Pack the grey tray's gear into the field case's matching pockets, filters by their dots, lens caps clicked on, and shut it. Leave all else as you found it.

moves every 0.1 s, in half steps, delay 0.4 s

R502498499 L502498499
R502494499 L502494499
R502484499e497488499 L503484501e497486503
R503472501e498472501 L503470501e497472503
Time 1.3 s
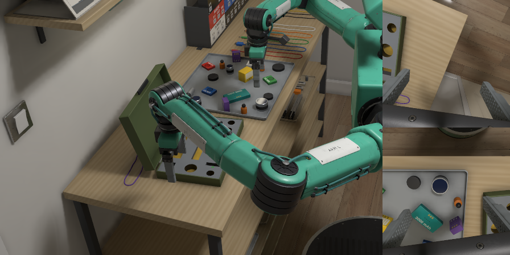C536 R530742653500600500477500403110e581701730 L464730528500600500478500402110e524689458

R503458501e498458501 L503456501e497458503
R503448501e497454499 L504448499e497452503
R502438499e497448497 L502438499e498448505
R502446499e497452499 L502444499e498454505
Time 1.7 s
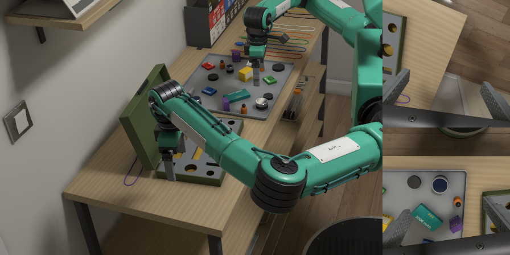C536 R530740653500600500477500403110e581700730 L464728528500600500478500402110e524688458

R502454499e497458499 L503452501e496458506
R502460499e497462499 L503460501e497460503
R502460499e497462499 L503460501e497460503
R503460501e497462499 L502460499e497462503
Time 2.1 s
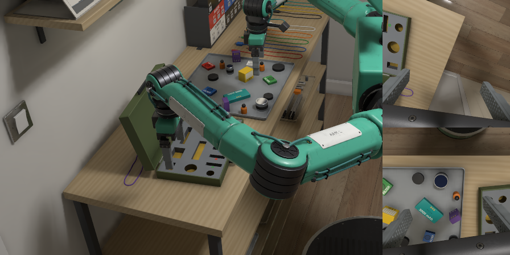C536 R530728653499600500477500403110e581690730 L464717528500600500478500402110e524678458

R504458501e497462499 L502458499e497462503
R503456501e497460499 L502456499e497460503
R502456499e497458499 L504456501e497458503
R502458499e497458499 L503456501e497458503
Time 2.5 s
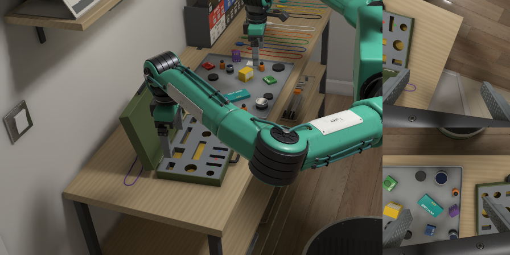C536 R530720653500600500477500403110e581682729 L464709528500600500478500402110e524669458

R504462499e497462499 L502460499e497460503
R503470501e498466501 L502470499e496464501
R503484501e498480501 L502484499e498478501
R502494499
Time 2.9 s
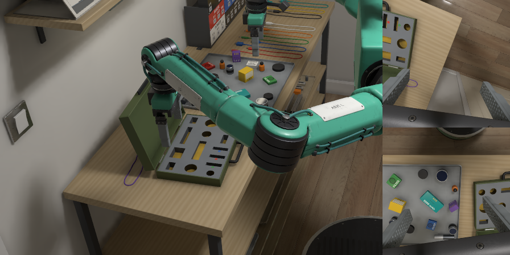C536 R530711653500600500477500403110e581673729 L464700528500600500478500402110e524661458

hold
hold
hold
R504466501 L504496501
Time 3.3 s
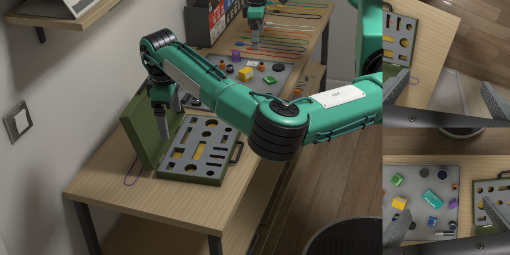C536 R531707653500600500477500403110e581666730 L464695528500600500478500402110e524653458

R505434502
R510400505
R517382507e508444493
R533376516e528426496
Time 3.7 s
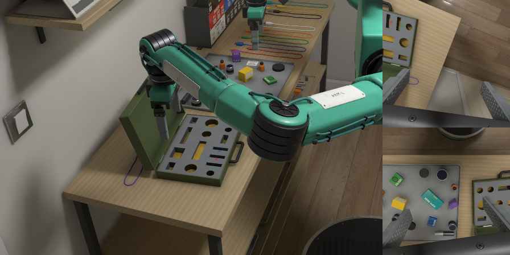C536 R530706653500600500477500403110e581666730 L464695528500600500478500402110e524654458

R552386526e554424504
R578416541e579450519
R599452552e592490532
R597480553e586516534
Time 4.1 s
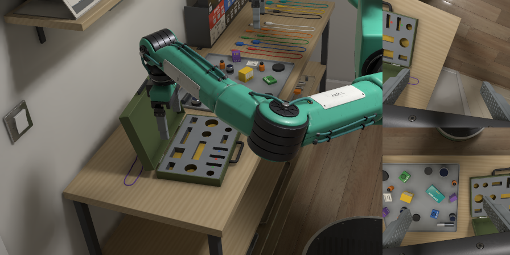C536 R533685654499600500478500403110e582658729 L464695528500600500478500402110e524654458

R583496545
R562500533
R548502523
R533504516
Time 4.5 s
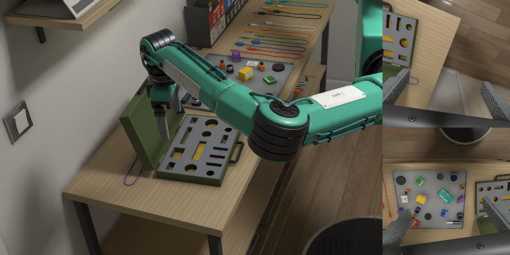C536 R550670662499600500478500403110e598648732 L464695528500600500478500402110e524654458

R525504510
R515504507
R510504505
hold
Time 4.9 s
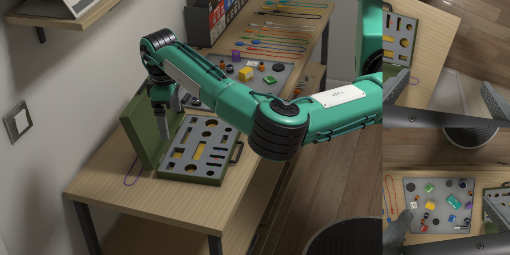C536 R562670669499600500478499403110e611653737 L464695528500600500478500402110e524653458

hold
hold
R504500499
B501501501
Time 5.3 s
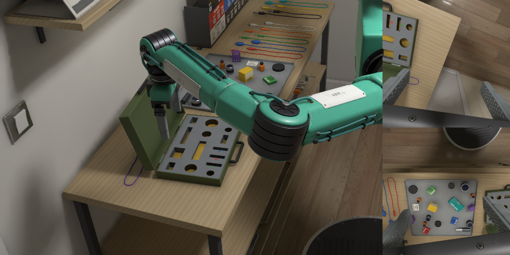C536 R564671671499600500478500403110e615655738 L464695528500600500478500402110e524653458

B506507509
B513517520
B518524527
B516521523
B509510512
hold
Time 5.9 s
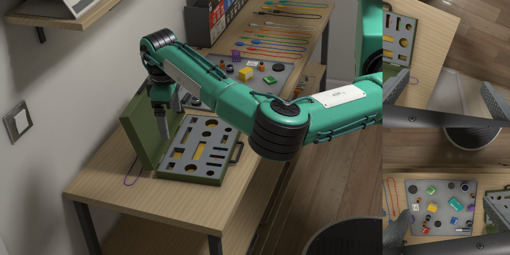C536 R563671670499600500478499402110e613655737 L464694527500600500479500402110e524653456

hold
hold
hold
hold
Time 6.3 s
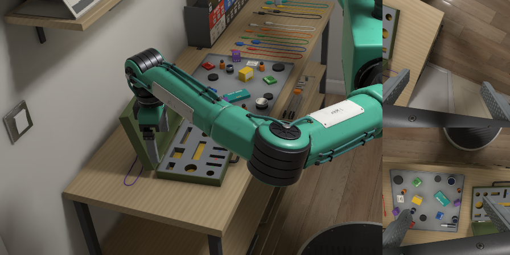C536 R548671656501600501484501401110e595655729 L457697508501600501485501401110e524654443

hold
hold
hold
R505498502
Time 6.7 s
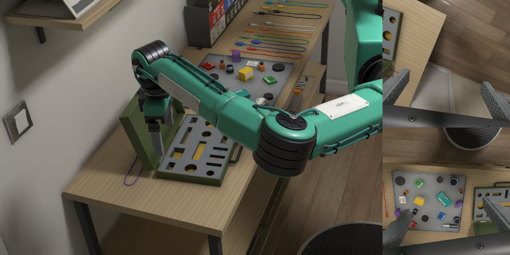C536 R551671660499600499484499401110e596655730 L460694511500600500485500401110e524653444

hold
R498510513500502500500 L509494490
R494526538500506500460 L528486477500498500500
R493552564500510500460 L551480463500494500500
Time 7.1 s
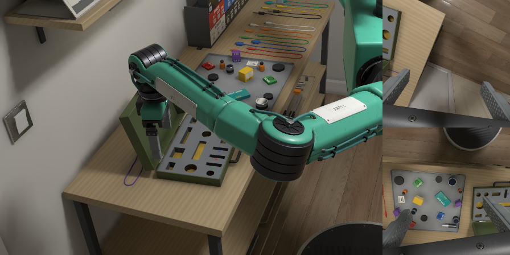C536 R550671659500600500484500401110e596655730 L460695510500600500485500401110e524653444

R490576582500514500460 L568484451500492500500
R487592591500518500460 L577492441500490500500
R484598593500520500468 L581496436500488500500
R484598593501522502500 L583498433500488500500e578524443
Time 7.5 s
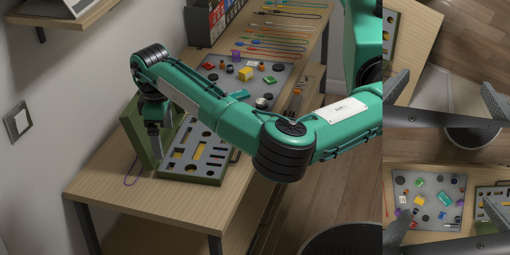C536 R549674663500600500483500402106e599658731 L462694508500600500486500401110e526654442

R484598593503522501500 L584498432499486498500e578524450
R484598593503524501500 L586498432499486498500e581530453
R483600591501522502500 L584500432499486498500
R483604586501520502500 L584500432499486498500
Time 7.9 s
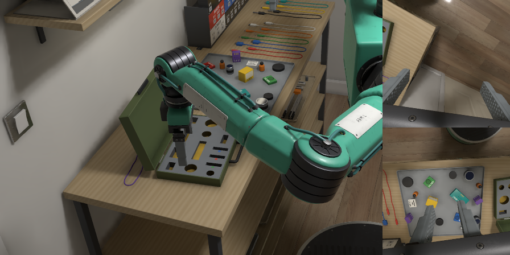C536 R546692681500600499471499404034e615671734 L476692497499600500493500400110e539658430

R485608584503520501500 L584498432499486498500
R485612577503516501500 L578498439499488498500
R486616569501512502500 L566500447499490498500
R490614556501510502500 L553502458500492500500
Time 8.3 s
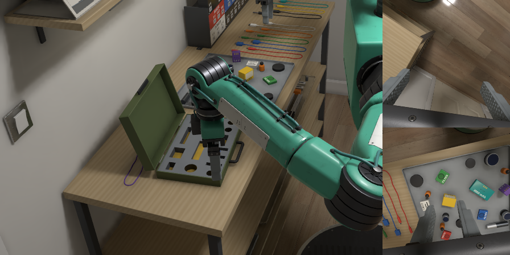C536 R543713700500600499455499410034e628677733 L493692482499600500502500400110e557664419

R492606543 L545504465
R495586527501504502500 L536504470499496498500
R498566513e490502501 L528504477e532508495
R499544504e488506502 L519506483e527500497
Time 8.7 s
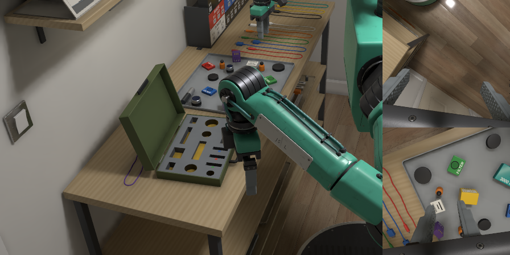C536 R540736716501600500446500416034e632679733 L509692469500600500511500401110e573674413

R498530501 L515506488
R500520500 L510506492
R502514499 L507506495
hold
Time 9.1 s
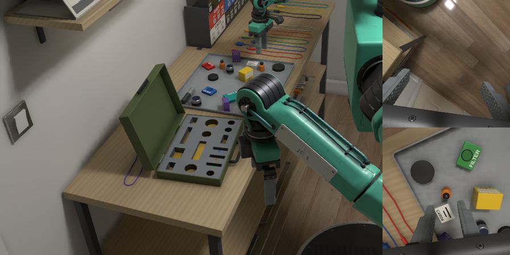C536 R539756723500600500443500418034e629679733 L516693463500600500514500401110e582679411

R502502499 L504502499500498500500
hold
hold
hold
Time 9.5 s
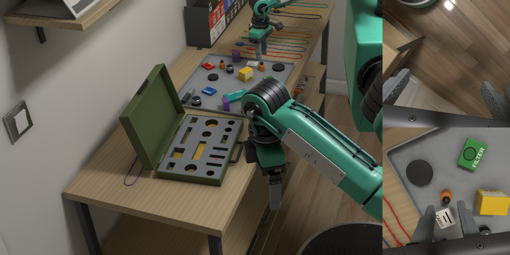C536 R539761723500600500443500418034e628679733 L518694462500600500514500401110e585679411

hold
hold
R501496497 L504496499
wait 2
R502502499
R503516501
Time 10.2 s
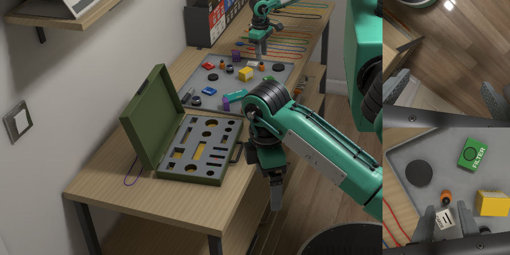C536 R539761723500600500443500418034e628679733 L518695461500600500515500401110e586679411

R503532503501500502500
R503540503
R503538501
R502530499
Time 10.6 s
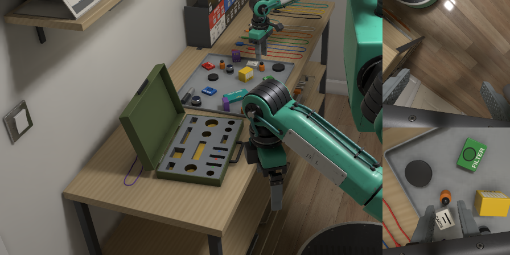C536 R539761723500600500443500418034e628679733 L518695461500600500515500401110e586679411

R502522499
hold
R502502499
hold
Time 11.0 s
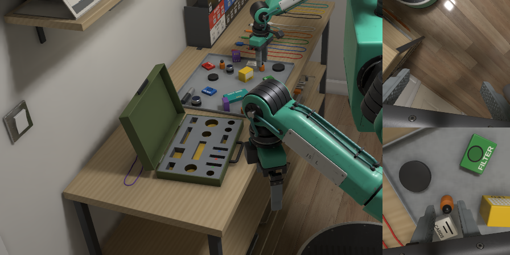C536 R539770724499600500443500418034e626680733 L518695461500600500515500401110e586679411

R502498499500500500466
hold
hold
hold
hold
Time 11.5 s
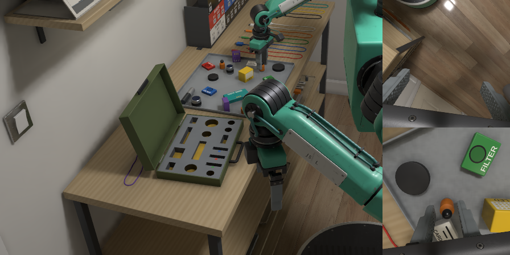C536 R539772724499600500443500418034e624680734 L518695461500600500515500401110e586679411

hold
R497468492
R493438479
R482426443
R470436409500502500500
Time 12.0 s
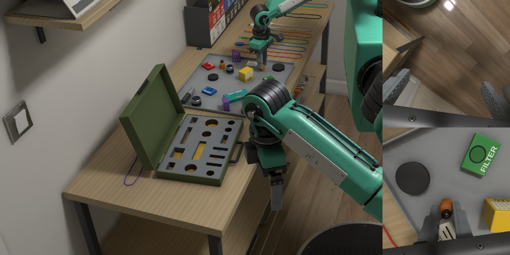C536 R539772724499600500443500418020e624680734 L518695461500600500515500401110e586679411

R460454385
R457474375499502498500
R457488371499504498500e394494499
R455494372e385492491
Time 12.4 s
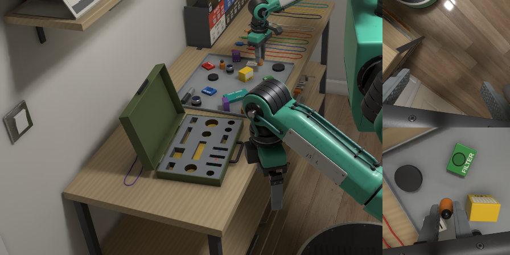C536 R536760716499600500442500418020e625679733 L519694461500600500515500401110e586679411

R456496373500504500500e379494481
R458498373500504500500e374498472
R457498371498504501500e372498462
R457498371498504501500e371500452
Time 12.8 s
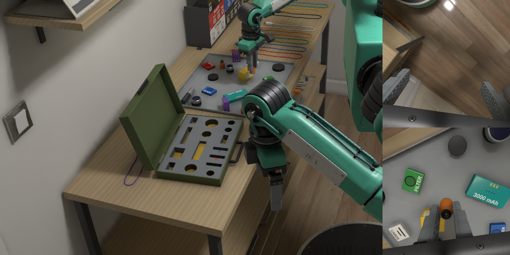C536 R526756690500600501440501420020e608679734 L518695461500600500515500401110e586679411

R455498372498504501500e371502441
R457498375e375502433
R463500388500502500500
R469502405500502500500
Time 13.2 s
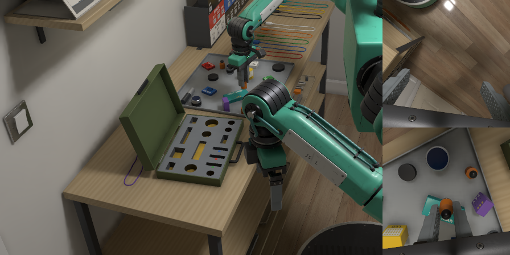C536 R516755663500600501438501421020e582678729 L518695461500600500515500401110e586679411

R478508429498502501500
R485512450
R491518474
R496518489
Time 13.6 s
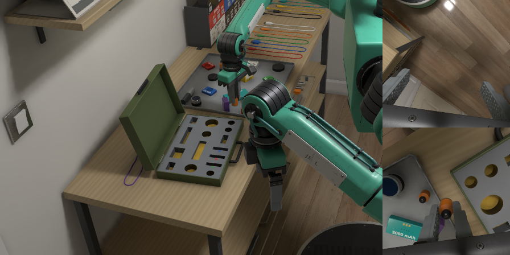C536 R507756638501600501436501423020e557678716 L518695461500600500515500401110e586679411

R499516498
R503510501
R503504501
R503500501
